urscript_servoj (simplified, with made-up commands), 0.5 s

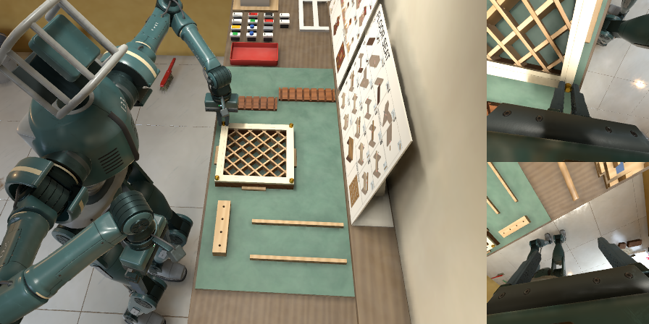R joints 128 66 -98 113 -65 108 -130, 360 -299 1187, 0 0 -100, 0 -100 0, 110. L joints 64 97 -87 133 -104 72 -37, 267 378 909, 0 1 -100, -97 -24 0, 13. Torso joints 431. Base. Camera 682 -624 2057, -20 58 -79, 95 30 -2
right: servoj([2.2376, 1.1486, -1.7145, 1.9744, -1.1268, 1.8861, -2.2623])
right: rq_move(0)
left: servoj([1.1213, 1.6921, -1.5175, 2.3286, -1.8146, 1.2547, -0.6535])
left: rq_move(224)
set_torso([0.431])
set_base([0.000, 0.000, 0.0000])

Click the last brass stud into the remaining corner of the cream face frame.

left: servoj([1.1246, 1.6923, -1.5078, 2.3310, -1.8029, 1.2677, -0.6545])
left: rq_move(254)
set_base([0.000, 0.000, 0.0001])
